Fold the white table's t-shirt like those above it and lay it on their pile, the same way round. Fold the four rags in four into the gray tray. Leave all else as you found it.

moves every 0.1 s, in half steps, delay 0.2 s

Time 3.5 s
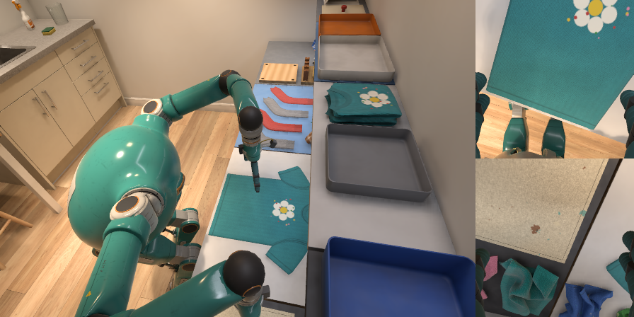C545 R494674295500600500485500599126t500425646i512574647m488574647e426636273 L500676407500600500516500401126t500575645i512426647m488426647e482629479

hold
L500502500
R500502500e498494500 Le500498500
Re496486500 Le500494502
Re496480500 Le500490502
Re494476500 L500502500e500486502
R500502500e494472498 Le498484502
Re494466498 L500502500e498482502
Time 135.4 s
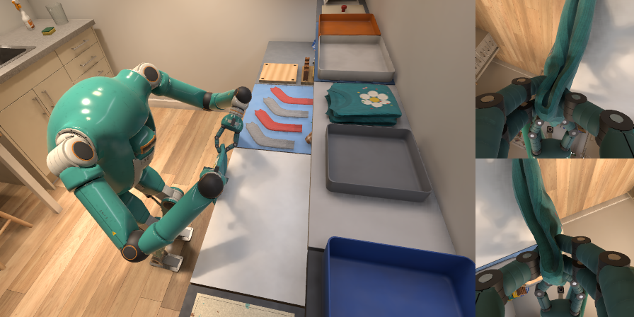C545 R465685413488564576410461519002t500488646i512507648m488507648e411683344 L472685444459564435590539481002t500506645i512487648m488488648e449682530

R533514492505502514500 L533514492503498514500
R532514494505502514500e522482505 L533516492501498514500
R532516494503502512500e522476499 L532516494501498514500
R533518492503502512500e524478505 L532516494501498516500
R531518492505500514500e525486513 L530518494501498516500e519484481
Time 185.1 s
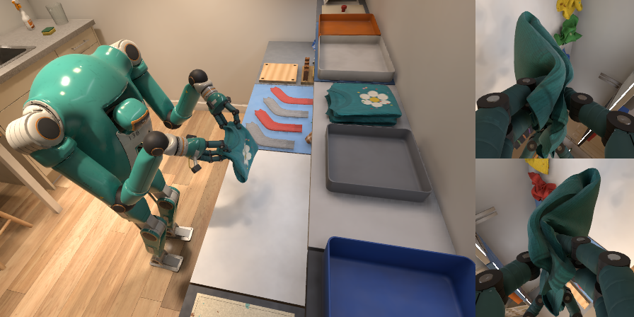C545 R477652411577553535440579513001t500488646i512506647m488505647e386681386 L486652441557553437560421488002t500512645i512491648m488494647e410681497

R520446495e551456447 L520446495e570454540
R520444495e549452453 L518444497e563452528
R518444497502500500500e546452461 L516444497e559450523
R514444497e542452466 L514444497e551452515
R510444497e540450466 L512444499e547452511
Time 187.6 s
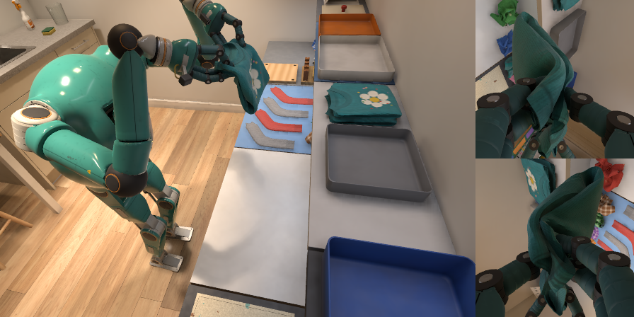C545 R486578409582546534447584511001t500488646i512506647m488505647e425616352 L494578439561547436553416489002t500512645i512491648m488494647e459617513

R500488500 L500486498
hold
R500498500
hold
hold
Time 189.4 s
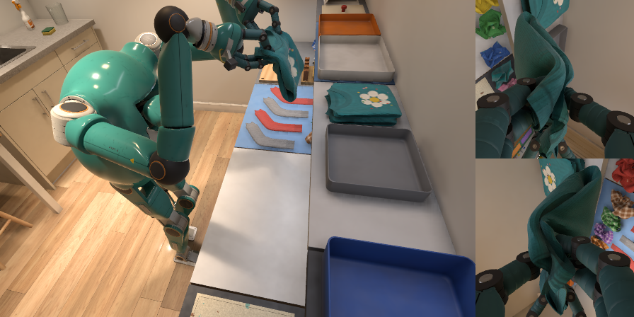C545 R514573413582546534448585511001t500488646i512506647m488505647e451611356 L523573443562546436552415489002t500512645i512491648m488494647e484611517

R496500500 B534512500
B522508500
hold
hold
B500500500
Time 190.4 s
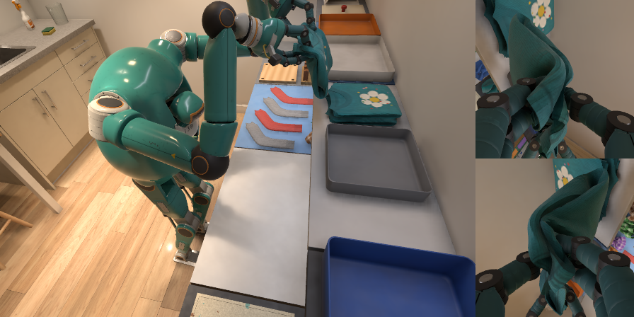C545 R535574415582546534448584511001t500488646i512506647m488505647e474611359 L544574445561546436552415489002t500512645i512491648m488494647e508611520

hold
hold
hold
hold
L498498500
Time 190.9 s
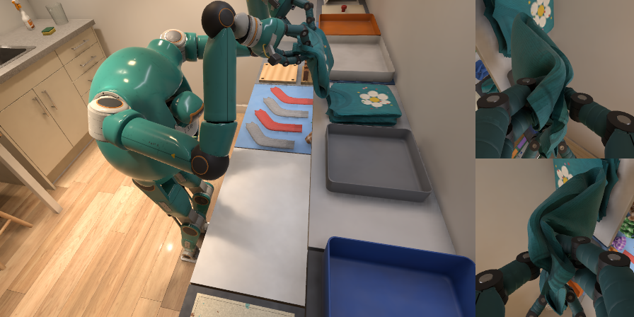C545 R535573415582546534448585511001t500488646i512506647m488505647e474611359 L543573445561546436552415489002t500512645i512491648m488494647e508611520

hold
hold
hold
hold
hold
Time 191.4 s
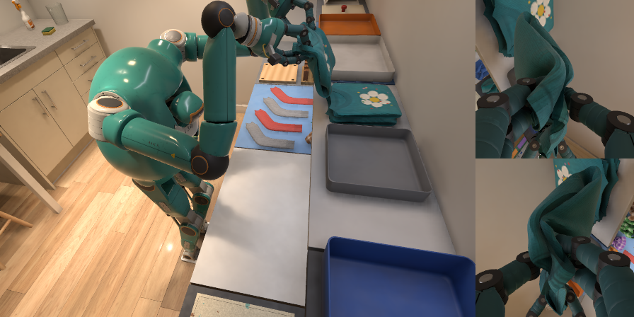C545 R534573415582546534448585511001t500488646i512506647m488505647e474611359 L543573445561546436552415489002t500512645i512491648m488494647e508611520

hold
hold
hold
hold
hold
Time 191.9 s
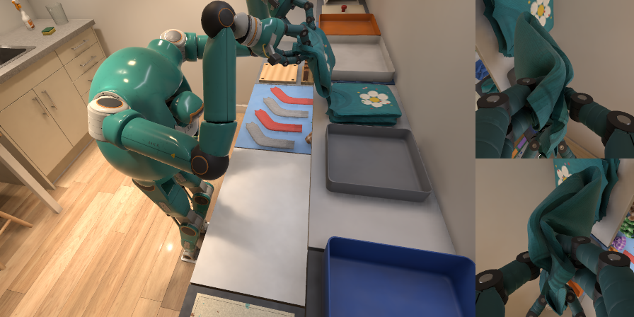C545 R534573415582546534448585511001t500488646i512506647m488505647e474611359 L543573445561546436552415489002t500512645i512491648m488494647e508611520

hold
hold
hold
hold
hold
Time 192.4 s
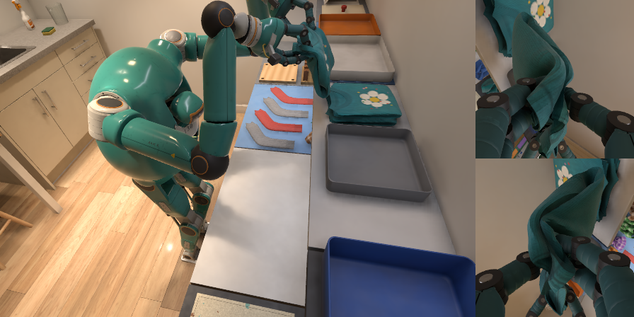C545 R534573415582546534448585511001t500488646i512506647m488505647e474611359 L543573445561546436552415489002t500512645i512491648m488494647e508611520

R506498500 L506500500
R512498499500500498500 L512500499500500498500
R520500497 L520500497
R526502496498500498500 L526500497498500498500
R532502496498500496500 L530500496498500496500
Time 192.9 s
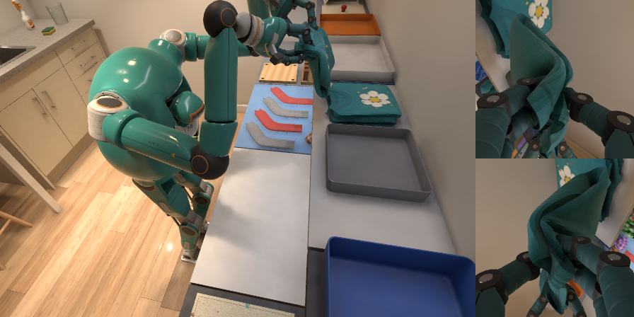C545 R536573415582545534449585512001t500488646i512506647m488505647e474611359 L545573445562546436551415489002t500512645i512491648m488494647e508611520

R534500496 L534502496
R536502494500500496500 L536502494500500496500
R536502494498500494500 L536500494498500494500
R536504494 L536502494
R534502494498500496500 L536504496498498496500
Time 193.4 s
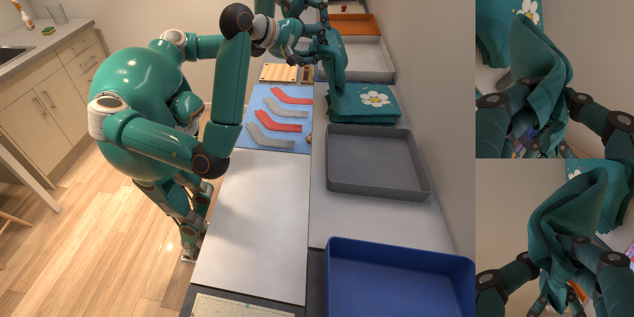C545 R545573414584543534451587511001t500488646i512506647m488505647e475611360 L554573443563543436549413489002t500512645i512492648m488494647e508611520

R534502494500500494500 L534502496
R536504494 L534504494500500496500
R536504494498500496500 L535504492498500496500
R534502494498500496500 L536504494498500496500
R534504494498500496500 L534504494500500496500
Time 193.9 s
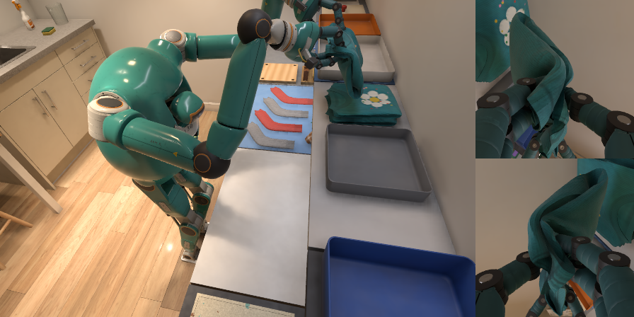C545 R556574412585540534455589510001t500488646i512506647m488505647e475612361 L564574442565540435545411491002t500512645i512492648m488494647e508612519

R534506494500500496500 L534504494500500496500
R535508492500500496500e505506512 L534506494498500496500
R535510492 L534508494498500496500
R535510492498502496500 L534510494e501506486
R532510494 L534510494500498496500
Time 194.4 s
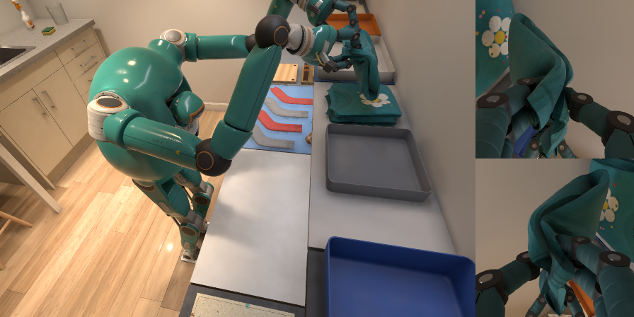C545 R565576410586538534457590509001t500488646i512506647m488505647e476612363 L573576440566538435543410491002t500512645i512492648m488494647e508611517

R534512494500500496500 L535512492
R534512494500500496500 L532512494498500496500
R533516492498500496500 L532514494
R533516492 L534518494498500498500
R530514494500500498500 L530514494498500496500
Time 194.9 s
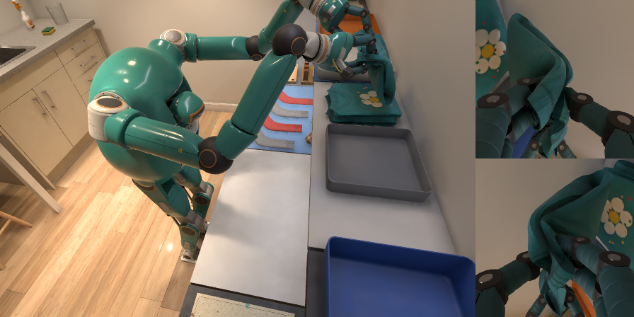C545 R574579409588535533460591508001t500488646i512506647m488505647e477613365 L582579438567535435540409492002t500512645i512492648m488494647e508612514

R526512496500500498500 L526512494
R518510497 L518510497
R512506497500500498500 L512506499500500498500
R506502498
hold
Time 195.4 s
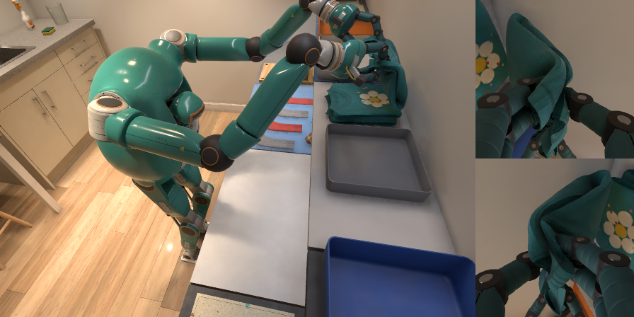C545 R581582407588534533462592508001t500488646i512506647m488505647e478613367 L589582437568534435538408492002t500512645i512492648m488494647e508613512

R500500500 L500500500
hold
hold
hold
hold
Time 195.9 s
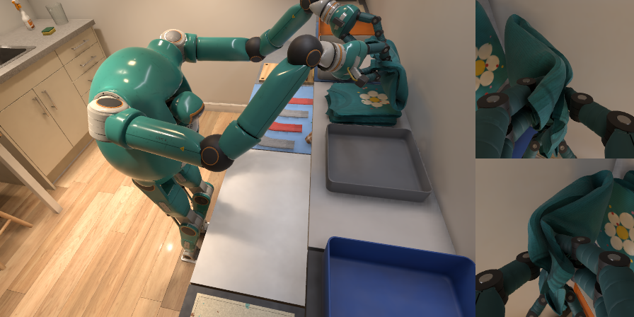C545 R581582407588534533462592508001t500488646i512506647m488505647e478613367 L590582437568533435538408492002t500512645i512492648m488494647e508613512

hold
R500504500 L500504500
R500508500 L500508500
R498514500 L498514500
R496518500 L496518500
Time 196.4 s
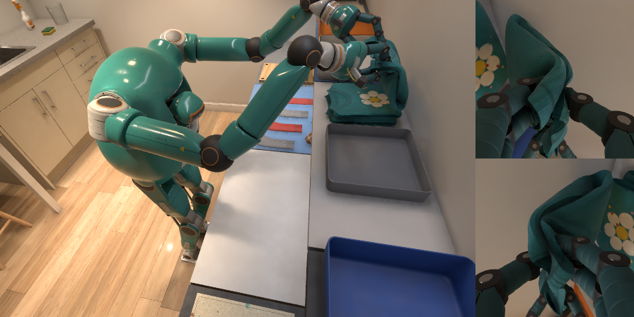C545 R581583407588534533462592508001t500488646i512506647m488505647e478613367 L590583437568533435538408492002t500512645i512492648m488494647e508613512

R496522500 L496522502
R494522502 L494522502
R492522502 L492522502
R490520501 L490520501500500502500
R486520503500500502500 L488520503
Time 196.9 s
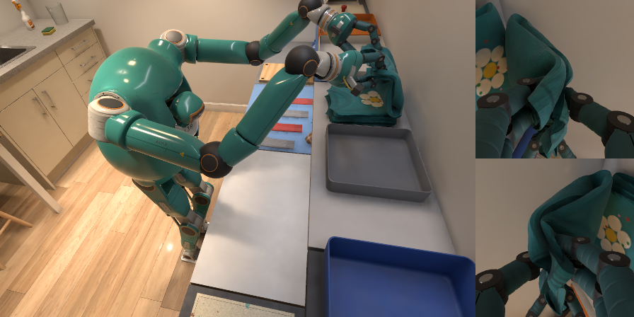C545 R580588407588534533462592508001t500488646i512506647m488505647e477617366 L589588437568533435538408492002t500512645i512492648m488494647e508617513

R482518505500500504500 L484518505502500502500
R482518505 L482518505502500504500
R482518503500500502500 L480516503
R482518503500500504500 L480518503500500502500
R482518503502500504500 L482518503500500504500
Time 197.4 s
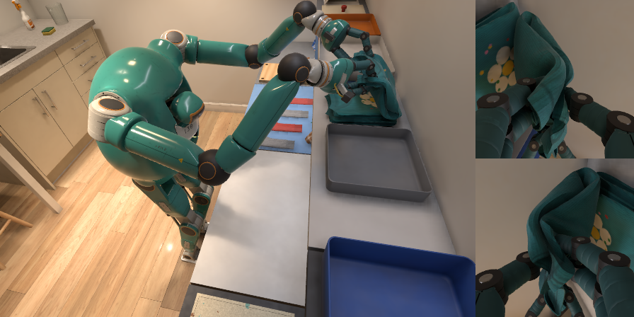C545 R576593408588535533460591508001t500488646i512506647m488505647e475622364 L584593438567535435540409492002t500512645i512492648m488494647e507622516

R482516505e494520500 L482516505502500504500e494518502
R482518503500500504500 L484518505502500504500e494518502
R484518505500500504500 L484518503
R484518503502500504500 L484520503500500504500
R484520505502500504500 L484520503502500506500
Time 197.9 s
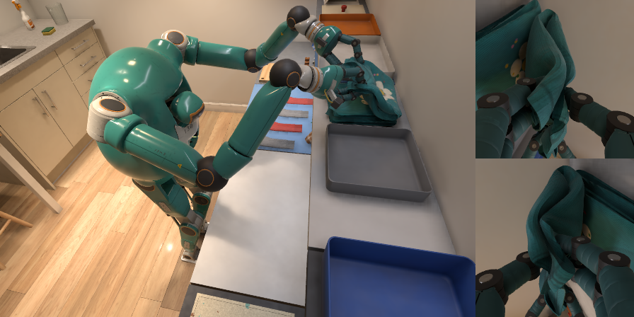C545 R571598409587538533457590509001t500488646i512506647m488505647e473627363 L580598439566538435543410491002t500512645i512492648m488494647e506627518

R484518503500500504500 L484518503
R486518503500500504500 L484518503500500504500
R486520503502500504500 L486520503500500504500
R486520503 L486520503
R486520503500500504500 L486520503502502504500
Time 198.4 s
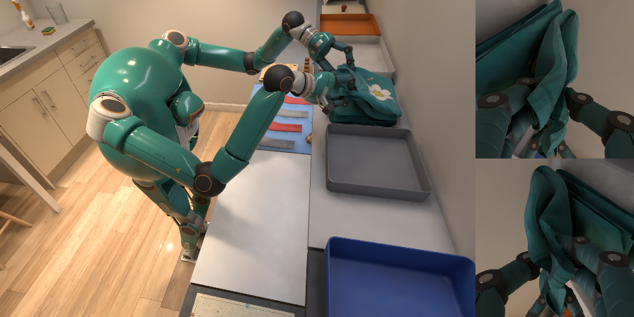C545 R567603410585541533454588510001t500488646i512506647m488505647e471631361 L575603440565541436546412491002t500512645i512492648m488494647e504631520

R488518503 L488518501
R490516501500500502500 L490514501500500502500
R492514502502500502500 L492514502
R494508502 L494508500500500502500
L496504500
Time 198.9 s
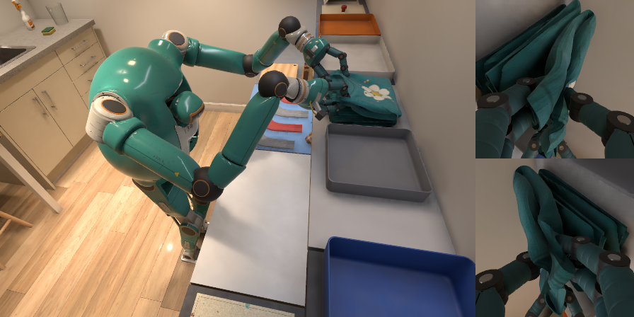C545 R563608411584542533452587510001t500488646i512506647m488505647e469634360 L572608441564542436548413490002t500512645i512492648m488494647e503634522

R500502500
hold
R500500500
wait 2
Rt500528484i500478488m500479488 L502498500t500473484i500524487m500521488
R502498500t500514492i500492494m500493494 Lt500486493i500510494m500508495
Rt500498498i500508498m500509498 L502498500t500503499i500494498m500492499
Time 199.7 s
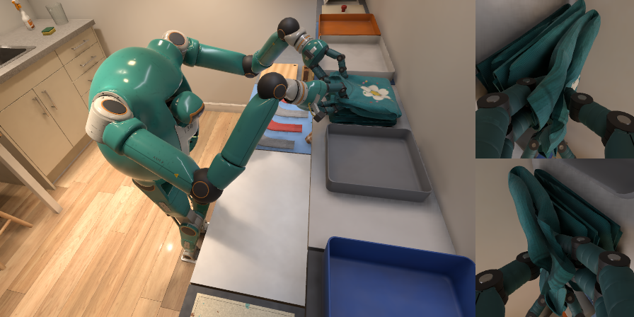C545 R563609411584543534452587511001t500488646i512506647m488505647e469635360 L571609441563543436549413490002t500512645i512492648m488494647e502635522

R502498500t500491500i500513499m500514500 L502498500t500509500i500489499m500487500
R502498500t500489501i500513500m500515501 L502496500t500511501i500488500m500487500
R502496498m500510501 Lt500509501i500489500
Rt500497500i500503500m500504500 L502500500t500503500i500490500m500497500
R502498500m500499500 L502500500
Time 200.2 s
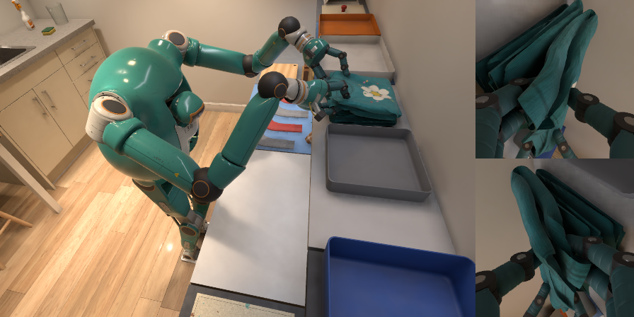C545 R563609411584543534452587511018t500481645i512517646m488517646e469635360 L572608441563543436549413490018t500519645i512485646m488483647e503634522

Rt500501500i500499500m500499500 Lt500499500i500492501m500501500
Lt500499500
Li500494502
Li500495502
hold
R498500498 Li500497501
R496500498 L498504504
